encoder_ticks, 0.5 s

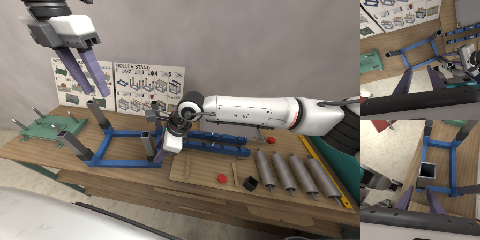R joints 89 4 -96 94 -84 59 -17, 352 166 108, -11 42 -90, 97 25 0, 46. L joints 127 65 -94 104 -67 114 -137, 380 340 339, 0 0 -100, 0 -100 0, 50. Torso joints 396. Base. Head 15 45. Camera 148 22 528, 68 19 -71, 27 -96 0
3065,2090,950,3115,1094,2714,1856,46,3488,2788,978,3232,1289,3342,494,50,396,0,0,2048,2224,2563

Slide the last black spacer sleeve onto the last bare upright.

3026,2292,998,3194,1201,2791,1575,49,3488,2789,978,3232,1289,3342,494,50,396,0,0,2048,2223,2563
